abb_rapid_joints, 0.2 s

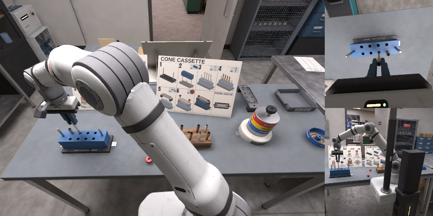R joints -53 37 80 0 63 56, 430 492 166, 0 0 -100, 5 100 0, 10. Torso joints 553. Base. Camera 3 145 684, 68 -4 -73, -6 -100 0
MoveAbsJ [-53.0,36.5,80.3,0.1,63.4,55.7], vmax, fine, tool0;
g_MoveTo 10.5;
Set_torso [553.3];
Set_base [0.0,0.0,0.0];

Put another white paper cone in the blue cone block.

MoveAbsJ [-53.0,37.8,81.6,0.1,60.7,55.7], vmax, fine, tool0;
g_MoveTo 8.5;
